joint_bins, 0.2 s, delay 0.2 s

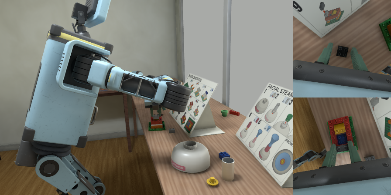R joints 89 35 -86 118 -121 64 21, 432 -33 90, 21 42 -88, 89 -45 0, 30. L joints 85 37 -75 83 -101 65 -26, 576 167 41, 14 -35 -93, -92 -39 0, 47. Torso joints 441. Base. Camera -101 -1084 478, 41 88 -24, 90 -43 -7

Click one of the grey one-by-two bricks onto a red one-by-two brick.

128 128 128 127 128 128 128 0 128 128 128 128 128 128 128 110 128 128 128 128
